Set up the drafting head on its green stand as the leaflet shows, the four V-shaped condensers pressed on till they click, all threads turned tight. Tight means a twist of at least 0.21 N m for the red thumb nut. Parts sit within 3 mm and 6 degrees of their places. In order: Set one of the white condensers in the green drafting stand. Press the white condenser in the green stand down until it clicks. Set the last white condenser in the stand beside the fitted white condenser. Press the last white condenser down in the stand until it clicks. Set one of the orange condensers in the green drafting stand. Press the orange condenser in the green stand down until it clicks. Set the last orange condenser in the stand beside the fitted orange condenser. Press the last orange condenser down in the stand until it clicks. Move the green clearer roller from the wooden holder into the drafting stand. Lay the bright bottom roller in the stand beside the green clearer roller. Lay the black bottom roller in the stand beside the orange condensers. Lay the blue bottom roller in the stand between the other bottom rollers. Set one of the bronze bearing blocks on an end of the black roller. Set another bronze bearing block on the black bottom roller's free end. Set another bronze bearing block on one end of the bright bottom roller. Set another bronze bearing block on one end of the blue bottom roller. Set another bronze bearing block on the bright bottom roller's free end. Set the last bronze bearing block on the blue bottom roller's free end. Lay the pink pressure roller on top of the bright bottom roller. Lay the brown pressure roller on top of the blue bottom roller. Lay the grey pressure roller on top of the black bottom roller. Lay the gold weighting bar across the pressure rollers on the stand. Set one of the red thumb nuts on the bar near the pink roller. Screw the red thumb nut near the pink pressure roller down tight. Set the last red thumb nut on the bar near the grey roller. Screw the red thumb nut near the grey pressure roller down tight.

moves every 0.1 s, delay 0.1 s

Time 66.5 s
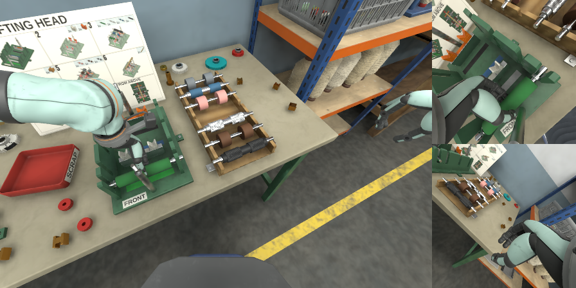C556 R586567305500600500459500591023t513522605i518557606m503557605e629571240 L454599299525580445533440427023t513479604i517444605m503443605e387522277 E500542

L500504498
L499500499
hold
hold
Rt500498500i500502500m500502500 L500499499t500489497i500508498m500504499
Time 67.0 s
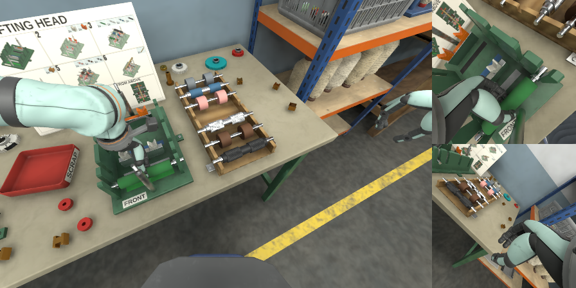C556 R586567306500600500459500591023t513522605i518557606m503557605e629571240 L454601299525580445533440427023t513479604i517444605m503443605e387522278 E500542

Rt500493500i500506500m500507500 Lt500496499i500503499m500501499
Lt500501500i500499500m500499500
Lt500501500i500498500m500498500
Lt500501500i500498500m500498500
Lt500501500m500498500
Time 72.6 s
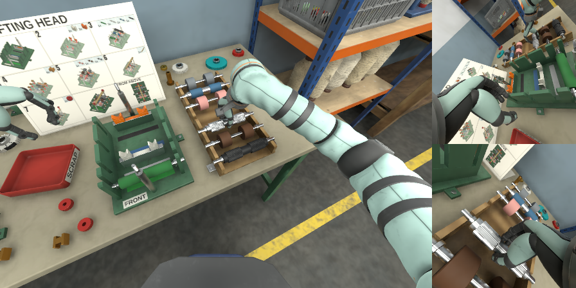C556 R508606344507598484459518589020t513523604i518555606m504556605e576578294 L413566307500600500457500410030t512482604i517439605m503439605e368525221 E500542

R501487498t502522492i499483494
R500476499m500494498
R500461499m500493498
R499448497
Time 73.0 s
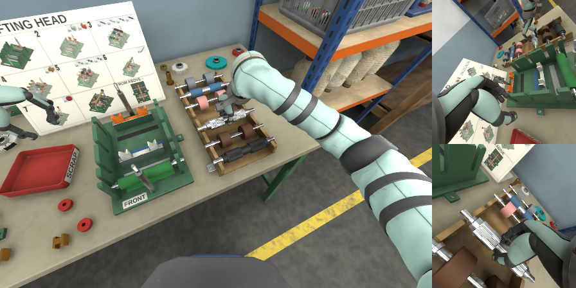C556 R507597344507598484459518589020t513524604i518555606m504556605e576573296 L413566306500600500457500410030t512482604i517439605m503439605e368525220 E500542

R492444492
R483449487
R470464479501500501500
R459479471e472487507
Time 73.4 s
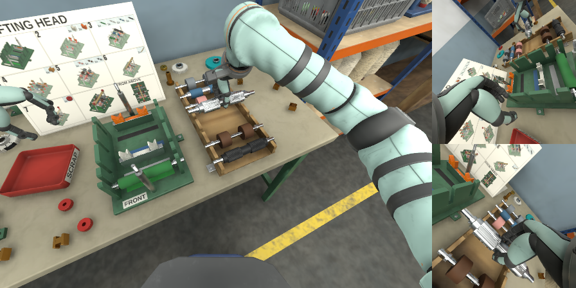C556 R499578339507599484459517589020t512524604i517555606m504557605e571559301 L413566307500600500457500410030t512482604i517439605m503439605e368525220 E500542

R455489468e467492506
R455494468e466491504
R455497467501500500500
R455496467
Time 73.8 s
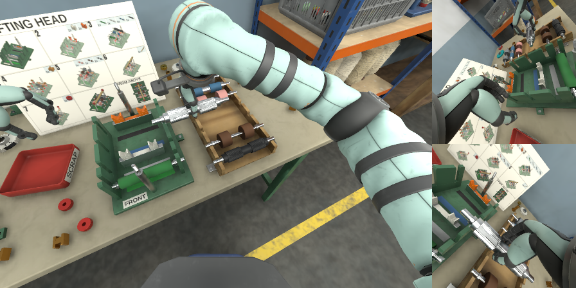C556 R479577325507599485459516590020t512524604i517555606m504557605e556555303 L413566307500600500457500410030t512482604i517439605m503439605e368525220 E500542

R455496467501500501500
R455497467
R456499468e458498491
R460501471501499501500e461502489
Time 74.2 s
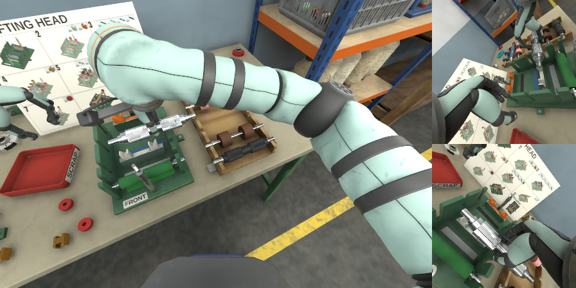C556 R459577311507599486459515590020t512524604i517555606m504557605e538551301 L413566307500600500457500410030t512482604i517439605m503439605e369525221 E500542

R474508480e475506491
R488512490e490510495
R498507497e498508498
R501500499500500501500e500504499
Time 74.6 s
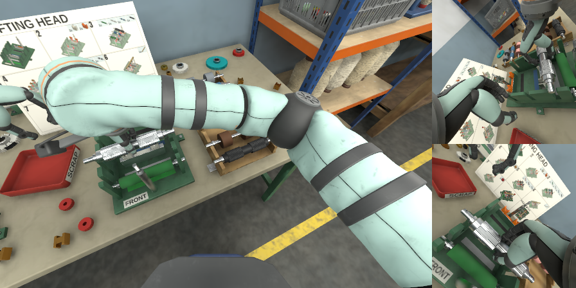C556 R451582306507599487458515590020t513524604i518555606m504556605e531553298 L413566307500600500457500410030t512482604i517439605m503439605e369525221 E500542

Re499501499
R501496498
hold
R502500498501501499500
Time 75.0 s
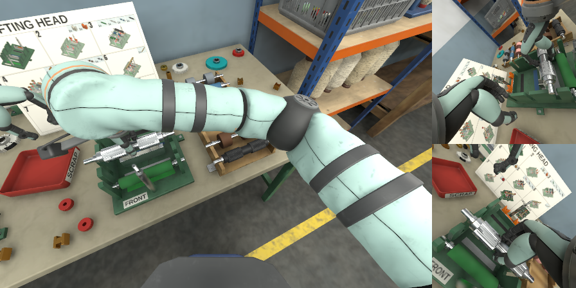C556 R451583306506599487458514590020t513524604i518555606m504556605e531554298 L413566307500600500457500410030t512482604i517439605m503439605e369525221 E500542

R502504498501501498500
R501505499501501498500
R501503499
R501503499
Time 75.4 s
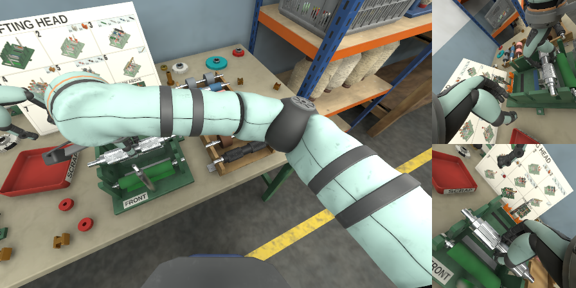C556 R451586306508599488460514590020t513524604i518555606m504556605e530555298 L413566307500600500457500410030t512482604i517439605m503439605e369525221 E500542

R501504499
R501507498
R501510498t503520493m500492496
R502512498
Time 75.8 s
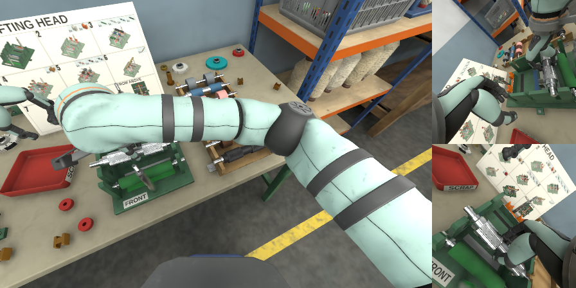C556 R451591306508599488460514590020t512524604i518555606m504557606e531558297 L413566307500600500457500410030t512482604i517439605m503439605e369525221 E500542

R501513498
R501513498
R501512498
R501509498
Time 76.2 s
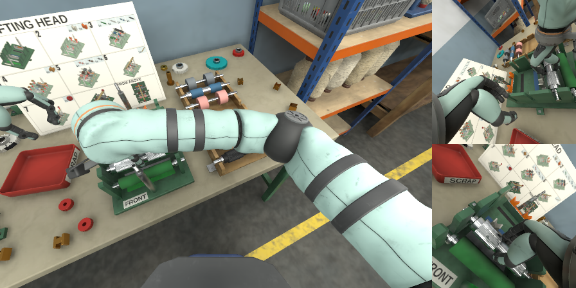C556 R451599306508599488460514590020t513524604i517555606m504557605e531563296 L413566307500600500457500410030t512482604i517439605m503439605e369525221 E500542

R501506498
R501502498
hold
hold
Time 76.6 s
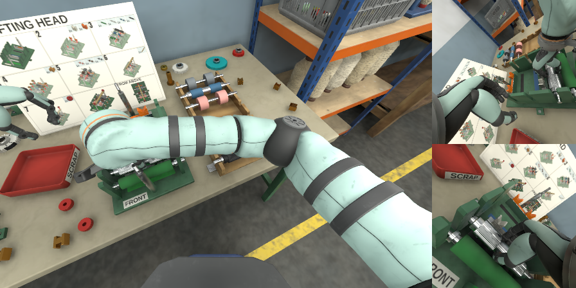C556 R451601306508599488460514590020t513524604i517555606m504557605e531564296 L413566307500600500457500410030t512482604i517439605m503439605e369525221 E500542

R501496499
R501496499500500500500
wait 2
R501498499t503518495i500485495m500493498
Rt501507498i500494498m500497499
R501498498t500500499i500501500m500501500
Rt500499500i499501500m500502500
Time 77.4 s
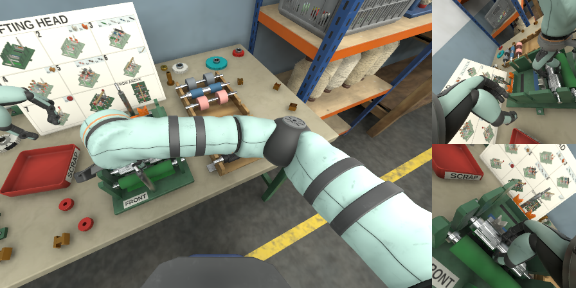C556 R451601306508599489460514590021t513523604i518556606m504557605e531564296 L413566307500600500457500410030t512482604i517439605m503439605e368525221 E500542

Rt500498500i499501500m500502500
Rt500497500i500502500m500503500
Rt500496500m500504500
Rt500495501m500504500
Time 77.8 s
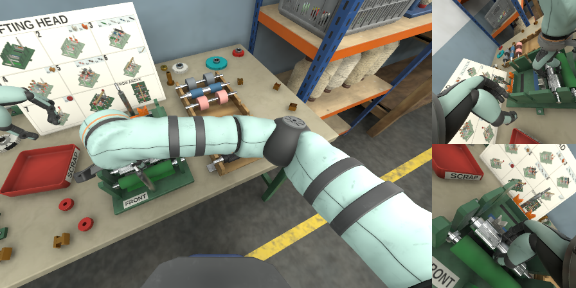C556 R451601306508599489460514590023t512523604i518559606m503558605e531564296 L413566307500600500457500410030t512482604i517439605m503439605e368525221 E500542

R501498499t500494501m500504500
R503489500t500493500m500504500
R505477501t500493500m500504500
R513463502m500500501
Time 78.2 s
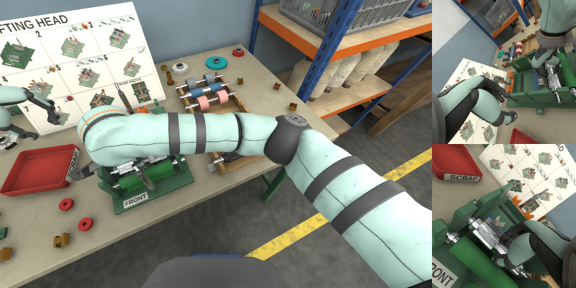C556 R452596307508599488460514590030t512518604i518560606m503562605e532561297 L413566307500600500457500410030t512482604i517439605m503439605e369525221 E500542

R523454503499499500500t500500501i500501499m500497500
R537459505t500502500i500500499
R549472508499500500500m500498500
R556484510499500500500t500502500e551498508
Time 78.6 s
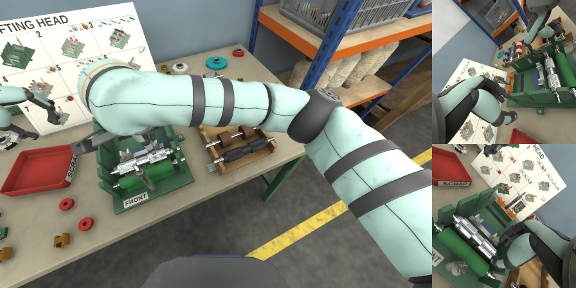C556 R467581309508599488459515590029t512518604i518560605m503560605e546552303 L413566307500600500457500410030t512482604i517439605m503439605e369525221 E500542

R559493510e554506504
R560498509498500500500e556508499
R560499509e556509494
R560500510499500499500e555511489
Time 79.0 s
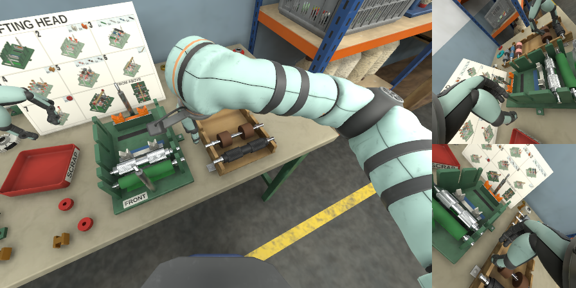C556 R492579314507599486458516590028t513519604i518559605m503559605e570555302 L413566307500600500457500410030t512482604i517439605m503439605e368525221 E500542

R560505509499499499500e553515484
R554516508499499499500e547524479
R546528507499500499500e538532476
R533530505e526531478
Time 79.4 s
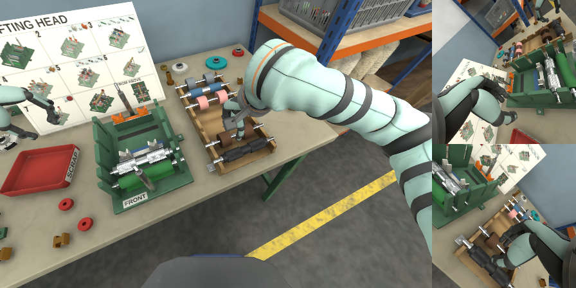C556 R515586318507599485458517589028t513519604i518559605m503559605e591565293 L413566307500600500457500410030t512482604i517439605m503439605e368525221 E500542

R520526502e514526483
R510516501
hold
hold
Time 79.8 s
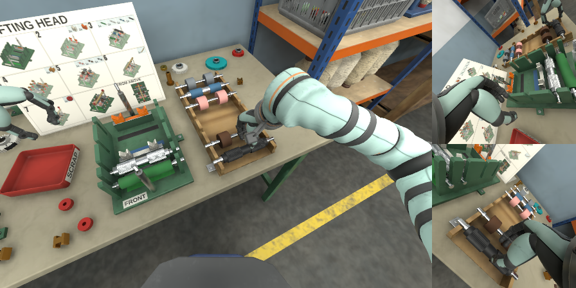C556 R520594319507598484458517589028t513519604i518559605m503559605e595572288 L413566307500600500457500410030t512482604i517439605m503439605e368525221 E500542

hold
R500511498t500496500i500504500m500504500
R499523497
R500525498
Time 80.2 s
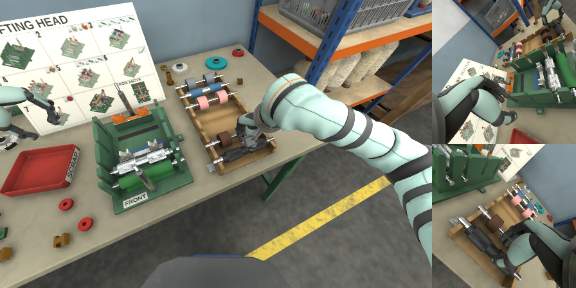C556 R520600318508598484458517589033t512517604i518562605m503562605e595576287 L413566307500600500457500410030t512482604i517439605m503439605e368525221 E500542

R501522499
R501513498
hold
hold
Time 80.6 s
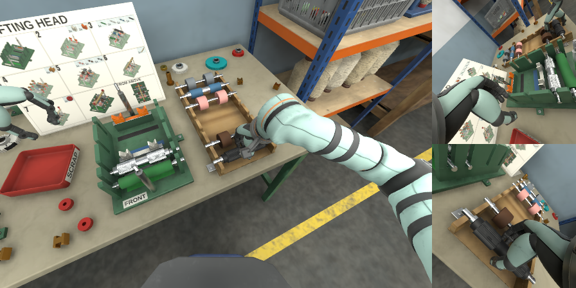C556 R520606318508598484458517589035t512515604i518563605m503563605e595581284 L413566307500600500457500410030t512482604i517439605m503439605e368525221 E500542

hold
Rt500506500i500495500m500495500
hold
Rt500506500i500495500m500495500
Rt500505500i500495500m500495500
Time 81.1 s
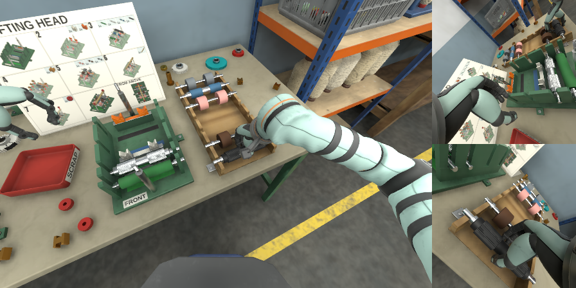C556 R520606318508598484458517589026t512521604i518559605m503559605e595581284 L413566307500600500457500410030t512482604i517439605m503439605e368525221 E500542

Rt500504500i500495500m500495500
Rt500502500i500495500m500497500
Rt501507498i500496499m500498499
Rt502515495i499492497m500496498
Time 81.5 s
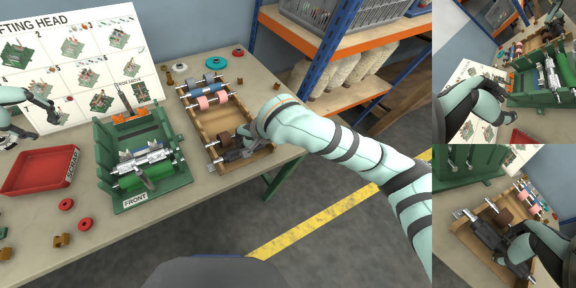C556 R520606318508598484458517589021t513522605i518556606m503556606e595581284 L413566307500600500457500410030t512482604i517439605m503439605e368525221 E500542

Rt502522492i499487495m500494497
Rt502520493m500493497
R500492500t502520493i500486495m500492497
R500481500500501501500i500486496
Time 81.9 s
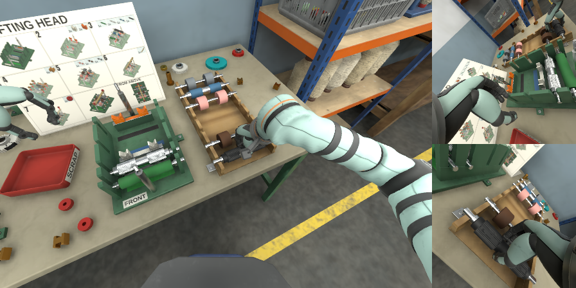C556 R520606318508598484458518589019t513524604i517555605m503556605e595580284 L413566307500600500457500410030t512482604i517439605m503439605e368525221 E500542

R499467500501502501500e498480512
R496450501502503501500e495469517
R494441502503504501500e494459520
R492438502504505502500e493453519
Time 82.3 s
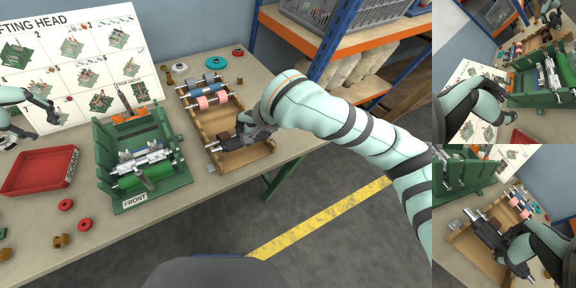C556 R518588319505599487461514591019t513524604i518555605m503556605e593568291 L413566307500600500457500410030t512482604i517439605m503439605e368525221 E500542

R490440502506506502500
R486440504508509503500
R478452507512514503500
R468471509517519504500e465470515
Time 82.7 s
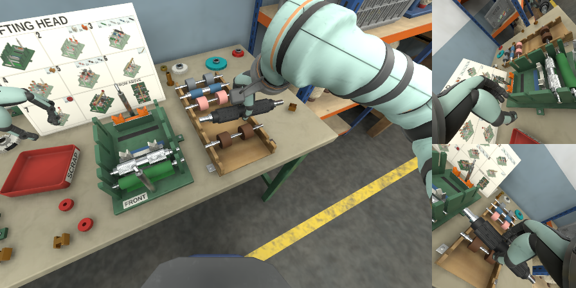C556 R511565322501600499475501597019t513524604i518555605m503556605e587546298 L413566307500600500457500410030t512482604i517439605m503439605e368525221 E500542

R466487509519520504500e461480513
R473494508516516502500
R484497504510510501500
R494498500
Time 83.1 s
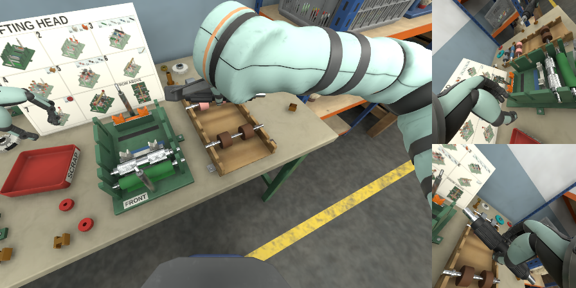C556 R499563327500598521499479598019t513524604i518555605m503556605e573537302 L413567307500600500457500410030t512482604i517439605m503439605e369525221 E500542

R501497499501501500500
R502496498
hold
hold
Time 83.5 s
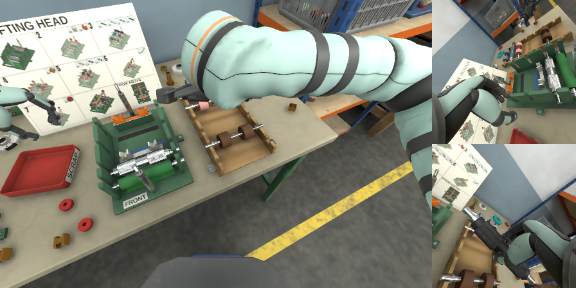C556 R499563327500598521500479598019t513524604i518555605m503556605e572537302 L413567307500600500457500410030t512482604i517439605m503439605e368525221 E500542

hold
B500500501
B503501508
B509502522
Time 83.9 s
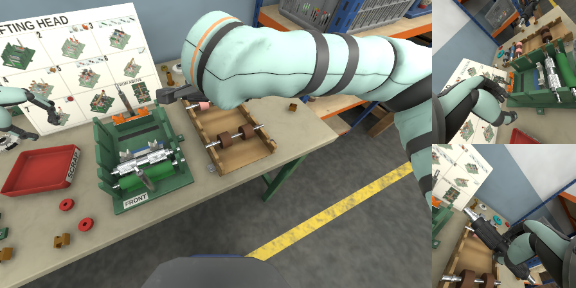C556 R498563327500598522500478598019t513524604i518555605m503556605e572537302 L413566307500600500457500410030t512482604i517439605m503439605e368525221 E500542

B516503538
B521504551
B525506561
B527507567
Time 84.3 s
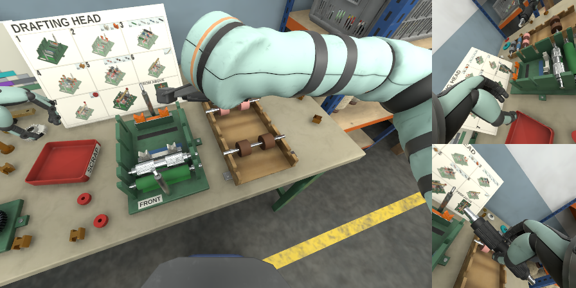C556 R498563327500598521500479598019t513524604i518555605m503555605e572537302 L413567307500600500457500410030t512482604i517439605m503439605e368525221 E500542

Rt500520493 B528507569
R500495496501500500500 B527507567
B524506561
B520505550
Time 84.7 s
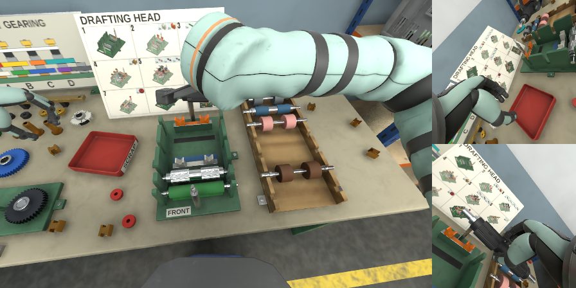C556 R498563327500598522500478598019t512524604i518555605m503556605e572537301 L413567307500600500457500410030t512482604i517439605m503439605e368525220 E500542

B515503538
B509502523
hold
hold
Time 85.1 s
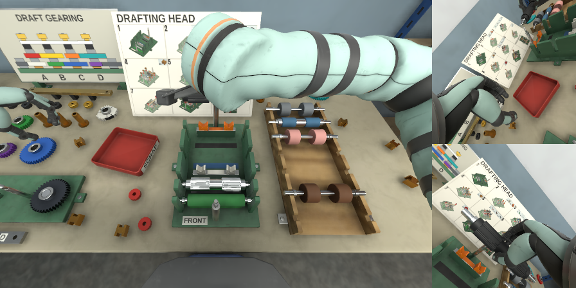C556 R499563326500598522500478598019t512524604i518555605m503556605e573537301 L413567306500600500457500410030t512482604i517439605m503439605e369525220 E500542

hold
hold
hold
hold
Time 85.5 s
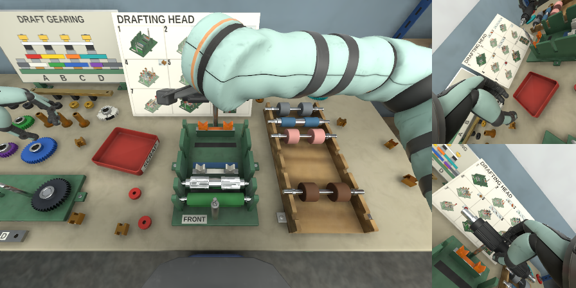C556 R498563327500598522500478598019t512524604i518554605m503556605e572537302 L413567307500600500457500410030t512482604i517439605m503439605e368525221 E500542

Rt502521492
hold
hold
R501495498
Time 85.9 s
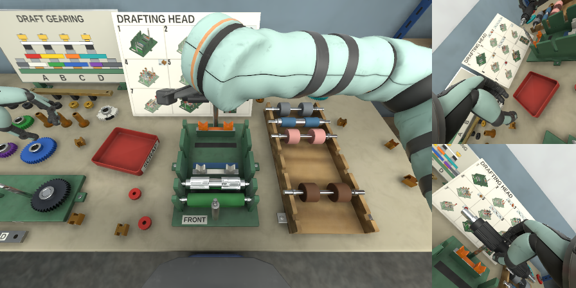C556 R499563327500598522500478598019t512524604i518554605m503556605e572537302 L413567307500600500457500410030t512482604i517439605m503439605e368525221 E500542

R501498498
R501503498
R501512498
R502530498
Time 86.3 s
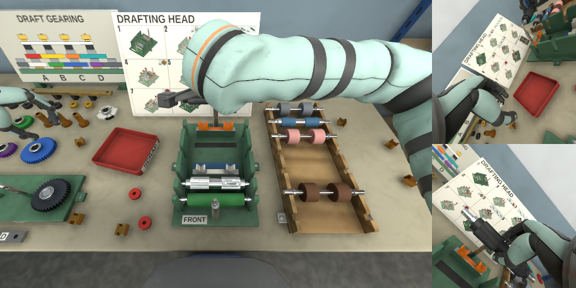C556 R499566327500598522500478598019t512524604i518555605m503556605e572540302 L413567307500600500457500410030t512482604i517439605m503439605e368525221 E500542

R502541498e502540500
R502536498e502537498
R502523498t503521493i499487495e502522498
R501508497501499500500e501509499
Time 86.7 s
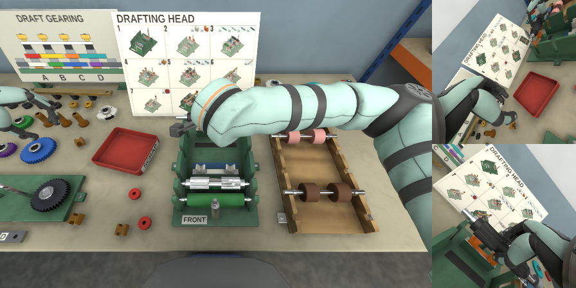C556 R499583327500598522500478598019t512524604i518554605m503556605e573553301 L413567307500600500457500410030t512482604i517439605m503439605e368525220 E500542

Re500503500
hold
hold
R500498499500502498500
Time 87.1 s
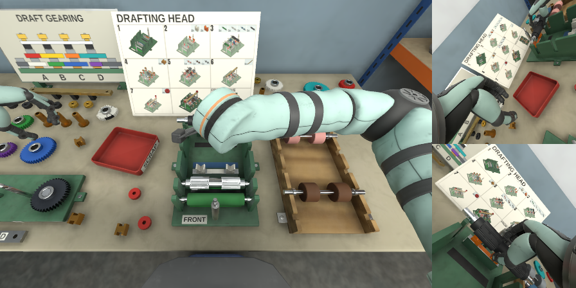C556 R499583326500597523499477597019t512523604i517554605m503555605e573554302 L413566307500600500457500410030t512482604i517439605m503439605e368525221 E500542

R499500500500503496500
R499500500500502497500
R500501499
R501502498
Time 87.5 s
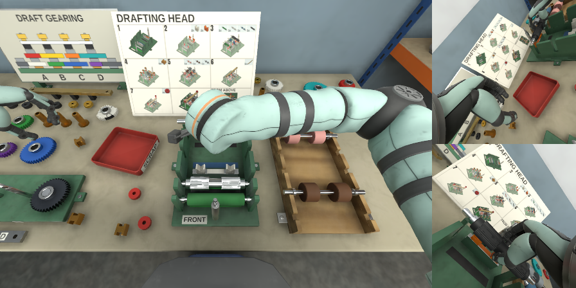C556 R499585327505597522501478597019t512523604i517554605m503555605e571553302 L413566307500600500457500410030t512482604i517439605m503439605e368525220 E500542

R501503498
R501503498
R501504498
R501507498
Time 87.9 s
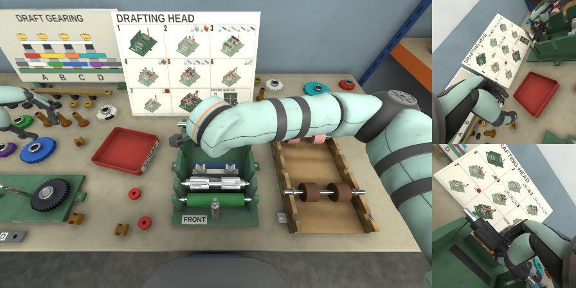C556 R498589327505597522501478597019t512523604i517554605m503555605e571556302 L413566307500600500457500410030t512482604i517439605m503439605e368525221 E500542

R501510498
R501512498
R501513498
R501513498
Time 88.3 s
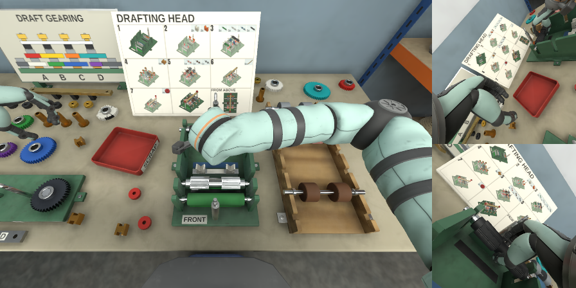C556 R499596327505597522501478597019t512523604i517554605m503555605e571561301 L413566307500600500457500410030t512482604i517439605m503439605e368525221 E500542

R500512498
R500509498
R501506498
R501502499
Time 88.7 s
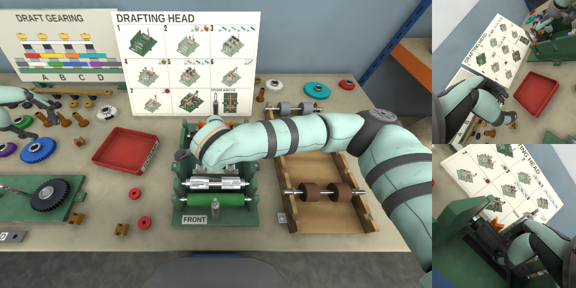C556 R498602327505597522501478597019t512523604i517554605m503555605e571565300 L413566307500600500457500410030t512482604i517439605m503439605e368525220 E500542

hold
R501496498
Rt502522492i500489496m501494498
R501498499t501517495i500491498m501496499
Rt500506499i500497500m500499500
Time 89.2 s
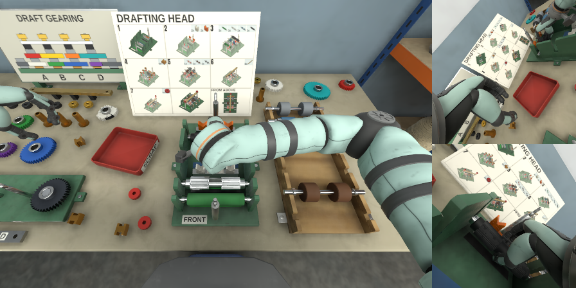C556 R498602327505597522501478597019t512523604i518554605m503555605e571565300 L413566307500600500457500410030t512482604i517439605m503439605e368525221 E500542

Rt500499500i499500500m499500500
Rt500498500i499501500m499501500
Ri500502499m500502499
Rt500498500m500503500
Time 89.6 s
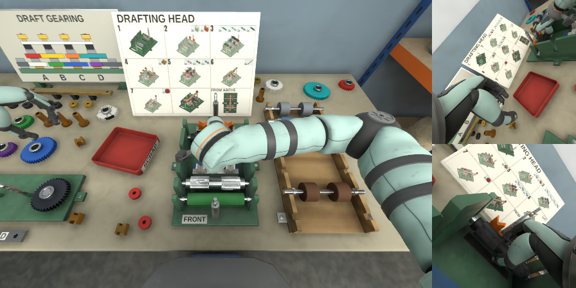C556 R498602327505597522501478597023t512521605i517555605m503556605e571565300 L413566307500600500457500410030t512482604i517439605m503439605e368525221 E500542

Rt500496500i500504500m500505500
Ri500505500m500503500
Ri500503501m500502500
Rt501500500i500502500
